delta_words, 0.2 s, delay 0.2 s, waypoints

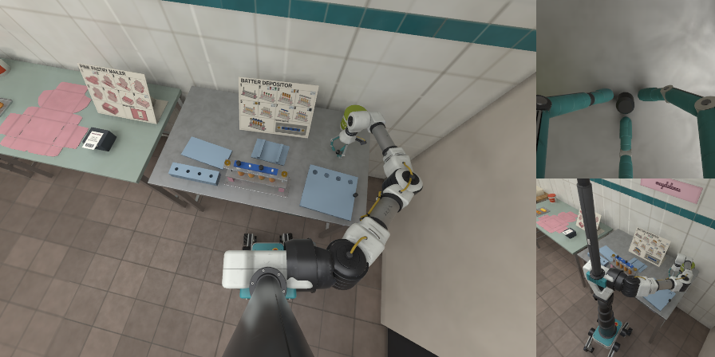R 401 1079 587, 0 100 0, -89 0 -46, 34, tips 0 -24 200, 20 12 200, -20 12 200. Base. Head 0 69. Camera 1095, -1 93 36, 100 1 0

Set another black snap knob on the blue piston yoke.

R right 0 tipaway 0 close 12t500506500i495497500m505497500 B500500500
